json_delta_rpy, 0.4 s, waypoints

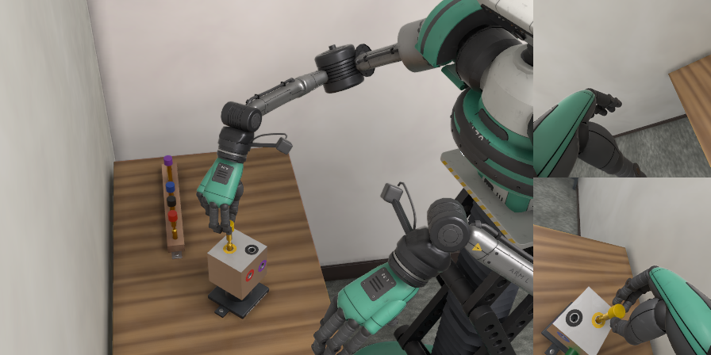R 536 -159 1046, 0 2 -100, 71 70 1, 13, tips 14 31 124, 24 60 126, 6 58 125, -10 43 56, -22 41 51. L 486 295 1241, 0 -1 -100, -100 -5 0, 96, tips 15 12 123, 21 -106 124, 4 -106 125, -13 -107 122, -28 -104 102. Base. Camera 819 812 2076, -26 -70 -67, -94 35 1

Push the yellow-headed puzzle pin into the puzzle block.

{"right": {"position": {"x": 0.1, "y": -0.1, "z": -41.3}, "grip": 0.00, "thumb": {"thumb_x": 2.2, "thumb_y": 18.7, "thumb_z": -6.0}, "index": {"index_x": -2.0, "index_y": -11.1, "index_z": -4.0}, "middle": {"middle_x": -0.2, "middle_y": -6.9, "middle_z": -3.0}, "ring": {"ring_x": -0.3, "ring_y": -0.5, "ring_z": 0.1}, "little": {"little_x": 0.6, "little_y": -0.5, "little_z": 0.4}}, "left": {"position": {"x": 0.5, "y": -0.1, "z": -0.2}}, "base": {"forward": 0.1, "left": -0.1, "turn_left": 0.0}}
